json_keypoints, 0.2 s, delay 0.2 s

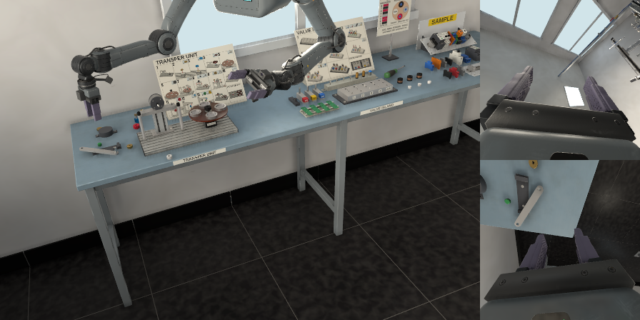R 642 -328 1062, 8 1 -100, 14 99 2, 52. L 423 290 1243, 96 -6 28, 18 90 -40, 94. Base. Camera 1477 1243 1871, -61 -58 -55, -64 76 -9
{"right": {"points": [632.6, -329.2, 1181.6, 636.9, -363.8, 1061.3, 647.1, -292.8, 1062.7]}, "left": {"points": [307.7, 297.6, 1209.3, 432.8, 341.1, 1219.6, 412.7, 238.7, 1265.5]}, "base": [0.0, 0.0, 0.000]}

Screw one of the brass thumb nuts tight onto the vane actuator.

{"right": {"points": [601.1, -339.1, 1144.1, 612.0, -365.5, 1023.7, 610.8, -304.9, 1025.6]}, "left": {"points": [307.5, 297.7, 1209.3, 432.6, 341.2, 1219.6, 412.5, 238.8, 1265.5]}, "base": [0.4, -0.2, 0.000]}
